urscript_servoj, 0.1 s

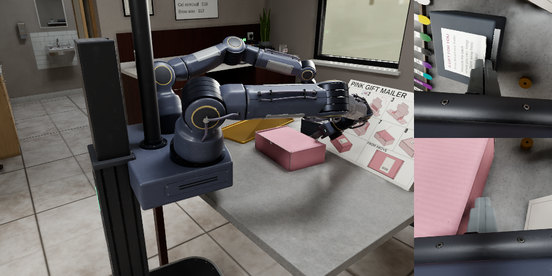R joints 18 86 46 45 -22 72 -100, 603 -27 64, -22 71 -67, 95 30 0, 0. L joints 2 77 33 45 -73 60 -37, 732 111 102, 36 10 -93, -89 -25 -37, 0. Torso joints 578. Base. Camera -245 -912 545, 38 85 -37, 91 -42 -4
servoj([0.3111, 1.4965, 0.7948, 0.7872, -0.3855, 1.2568, -1.7489]) # right
rq_move(255) # right
servoj([0.0371, 1.3427, 0.5786, 0.7912, -1.2752, 1.0431, -0.6479]) # left
rq_move(255) # left
set_torso([0.578])
set_base([0.000, 0.000, 0.0000])

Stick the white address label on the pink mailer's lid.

servoj([0.3117, 1.4956, 0.7948, 0.7897, -0.3856, 1.2555, -1.7486]) # right
servoj([0.0353, 1.3319, 0.5795, 0.7977, -1.2738, 1.0463, -0.6475]) # left
